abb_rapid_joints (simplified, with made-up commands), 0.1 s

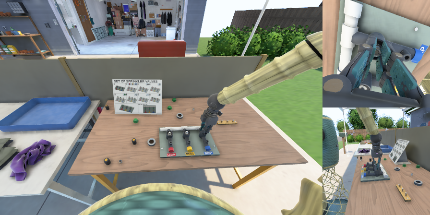R joints 145 30 9 127 -61 -34 134, 573 -291 88, 0 0 -100, -100 -5 0, 12. Torso joints 608. Base. Head 0 41. Camera 134 -1 665, 76 -1 -65, -1 -100 0
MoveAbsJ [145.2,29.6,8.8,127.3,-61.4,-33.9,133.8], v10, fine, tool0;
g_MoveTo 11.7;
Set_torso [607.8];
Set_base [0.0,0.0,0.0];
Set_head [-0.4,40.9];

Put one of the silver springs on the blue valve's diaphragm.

MoveAbsJ [145.2,29.6,8.7,127.3,-61.5,-33.9,133.9], v20, fine, tool0;
g_MoveTo 21.9;
